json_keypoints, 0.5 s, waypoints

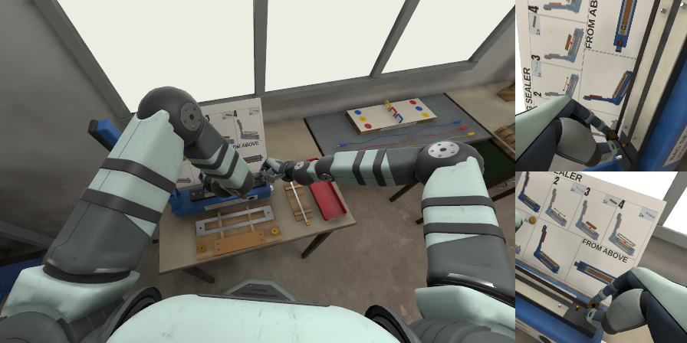R 517 17 120, -12 50 -86, 96 26 1, 3, tips 13 29 104, 13 51 106, 5 38 54, -8 35 49. L 465 211 119, -12 49 -87, -97 -26 -2, 5, tips 13 -24 104, 14 -46 105, 5 -37 55, -8 -35 49. Base. Head 4 57. Camera 126 5 758, 54 4 -84, 7 -100 0
{"right": {"points": [531.8, -42.8, 223.2, 505.6, 13.8, 120.0, 528.1, 19.9, 120.3], "thumb": [13.2, 28.7, 104.2], "index": [13.5, 51.4, 105.5], "middle": [5.5, 37.7, 54.0], "ring": [-8.3, 35.3, 48.6]}, "left": {"points": [478.5, 153.1, 223.2, 452.6, 208.3, 119.1, 476.6, 214.7, 119.5], "thumb": [12.7, -24.1, 104.2], "index": [13.5, -46.4, 105.5], "middle": [5.0, -36.9, 55.2], "ring": [-8.2, -34.8, 48.6]}, "base": [0.0, 0.0, 0.000], "head": [0.070, 0.994]}

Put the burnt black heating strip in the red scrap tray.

{"right": {"points": [531.4, -43.5, 223.3, 506.8, 13.6, 120.2, 526.1, 18.9, 120.5], "thumb": [13.9, 33.9, 102.8], "index": [13.3, 46.5, 103.4], "middle": [5.5, 37.7, 54.2], "ring": [-8.2, 34.6, 48.1]}, "left": {"points": [478.2, 151.8, 223.7, 454.7, 207.8, 119.7, 474.0, 212.9, 120.0], "thumb": [13.5, -31.1, 102.4], "index": [14.7, -39.0, 103.7], "middle": [5.0, -36.8, 54.9], "ring": [-8.2, -34.9, 48.5]}, "base": [-5.1, 7.7, -0.237]}
